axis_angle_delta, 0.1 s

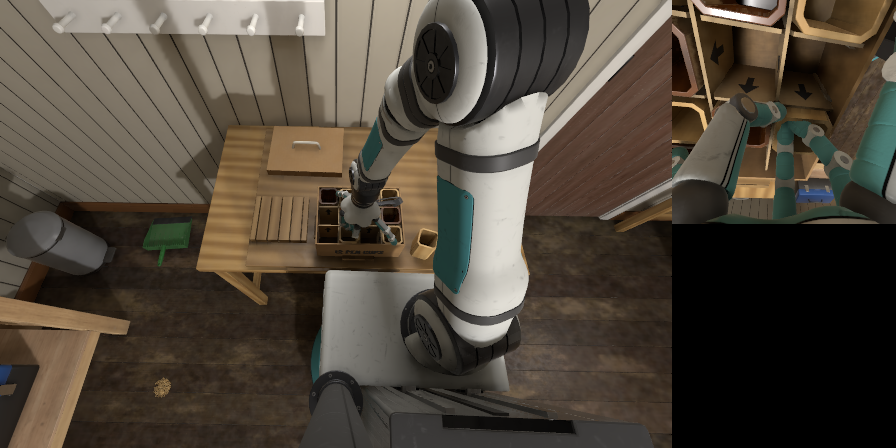R 360 143 119, -5 4 -100, -73 69 6, 6, tips 0 -10 144, 111 -36 130, 6 10 145, -5 9 145, -111 -36 130. Base. Camera 2 190 903, 42 2 -91, 4 -100 0

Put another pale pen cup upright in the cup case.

position: -0.2 0.1 -0.2; rotation: 0.15 0.98 0.12 0.2; gripper: 2.8; thumb: 0.0 -1.6 0.3; index: -0.1 0.0 0.2; middle: 0.8 0.7 0.2; ring: -0.9 0.8 0.2; little: 0.0 0.0 0.0
base: 0.0 0.0 0.0
